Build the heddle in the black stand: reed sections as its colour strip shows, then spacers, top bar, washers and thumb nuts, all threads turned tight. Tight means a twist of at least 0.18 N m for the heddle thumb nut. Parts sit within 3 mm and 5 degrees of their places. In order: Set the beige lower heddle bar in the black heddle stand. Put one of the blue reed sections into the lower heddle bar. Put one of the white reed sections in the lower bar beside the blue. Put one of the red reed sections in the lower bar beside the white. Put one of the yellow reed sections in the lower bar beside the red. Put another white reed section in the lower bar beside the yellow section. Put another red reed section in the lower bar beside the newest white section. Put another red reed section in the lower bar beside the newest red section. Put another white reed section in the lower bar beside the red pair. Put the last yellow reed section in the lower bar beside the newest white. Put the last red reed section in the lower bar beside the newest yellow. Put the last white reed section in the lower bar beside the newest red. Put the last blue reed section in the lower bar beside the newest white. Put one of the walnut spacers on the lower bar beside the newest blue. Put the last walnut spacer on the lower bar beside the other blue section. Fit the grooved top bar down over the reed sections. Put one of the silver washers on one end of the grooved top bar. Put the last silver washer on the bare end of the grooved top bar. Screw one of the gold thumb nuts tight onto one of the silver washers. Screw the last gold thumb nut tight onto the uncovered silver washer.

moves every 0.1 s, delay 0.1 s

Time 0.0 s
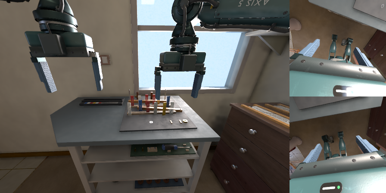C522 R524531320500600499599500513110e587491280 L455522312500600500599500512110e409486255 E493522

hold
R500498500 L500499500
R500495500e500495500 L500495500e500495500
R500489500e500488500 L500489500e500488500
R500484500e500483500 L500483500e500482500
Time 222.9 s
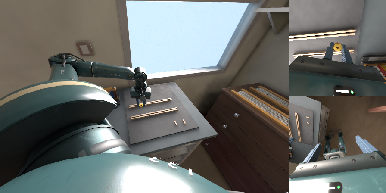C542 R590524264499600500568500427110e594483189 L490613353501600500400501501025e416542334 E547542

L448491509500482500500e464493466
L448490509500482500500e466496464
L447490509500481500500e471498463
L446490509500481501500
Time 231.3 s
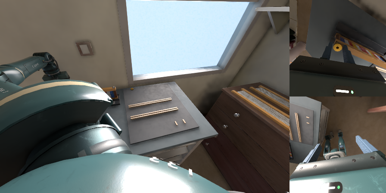C542 R590524264500600500568500427110e594483190 L371603374500600500590500543033e393542303 E547542

L500500500500476500500
L500500500500462500500e500501501
L500500500500450501500
L500500500500446501500e500500500
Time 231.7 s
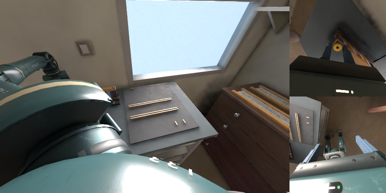C542 R590523264500600500568500427110e594483190 L371603374500600500564500577033e393541303 E547542

L500500501501445500500
Re500500500 L500500500501444500500e500501500
L500500500500445500500
L500500500500444500500
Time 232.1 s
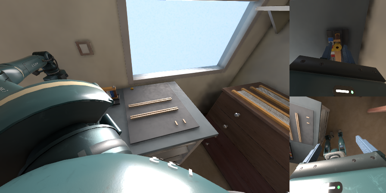C542 R590523264500600500568500427110e594482190 L371603375500600500488500599033e393541303 E547542

L500500500500444501500e499500500
L500500500500444501500
L500500500501445500500
L500500500501445500500e499500498
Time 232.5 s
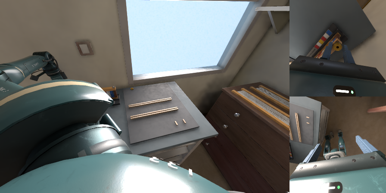C542 R590523264500600500568500427110e594483190 L371603375500600500419500559033e393540303 E547542

L500500499500444501500
L500500500500444501500e499500500
L500500500500444500500
L500500500501444500500
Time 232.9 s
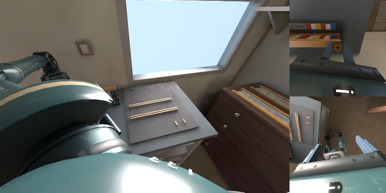C542 R590524264500600500568500427110e594483189 L371603375500600500402500481033e393541303 E547542

L500500500500444501500e500500500
L500500500500444501500
L500500501501445500500
L500500500501444500500e499500500
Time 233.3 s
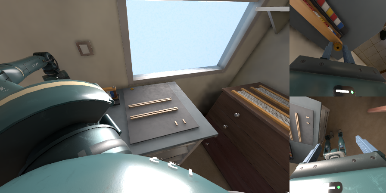C542 R590523264500600500568500427110e594483190 L371603374500600500447500415033e393540303 E547542

L500500500500444500500
L500500500500443500500
L500500500500444501500e500499500
L500500500500444501500
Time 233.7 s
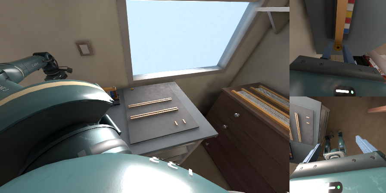C542 R590524264500600500568500427110e594483189 L371603375500600500527500404033e393540303 E547542

L500500500501445500500
L500500500501445500500e499501500
L500500500500447500500
L500500500500455500500
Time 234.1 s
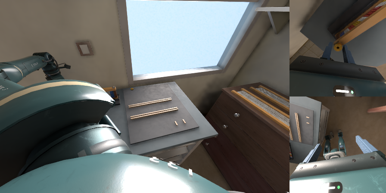C542 R590524264500600500568500427110e594483190 L371604375500600500589500454033e393540303 E547542

L500500500500468500500
L500500500500483500500
L500500500
hold
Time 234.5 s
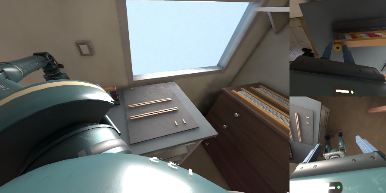C542 R590524264500600500568500427110e594483190 L371604375500600500600500492033e393539303 E547542

L500500500500500500500
hold
L500500500500500500485
hold
hold
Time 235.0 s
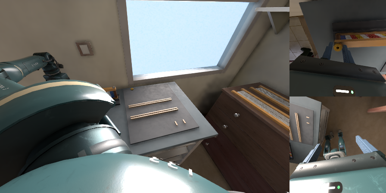C542 R590524264500600500568500427110e594483189 L371604375500600500600500492025e393539303 E547542

hold
L500500500500502500500
L500500500500511500493
L500500500500524500504
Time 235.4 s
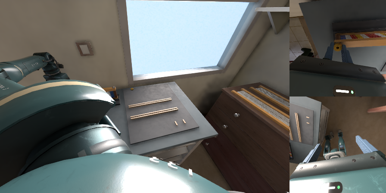C542 R590524264500600500568500427110e594483189 L371604375500600500599500486024e393539303 E547542

L500500500500538500500e499505499
L500500500500549500500
L500500500500554500500
L500500500499555500500
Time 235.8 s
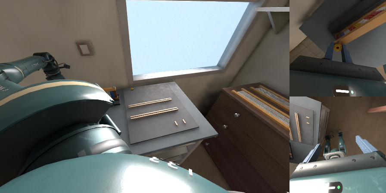C542 R590524264500600500568500427110e594483189 L371604375500600500569500428025e393540303 E547542

L500500500499555500500e500503500
L499500500499555500500
L499500500500555500500
L500500500500555500500e499502500
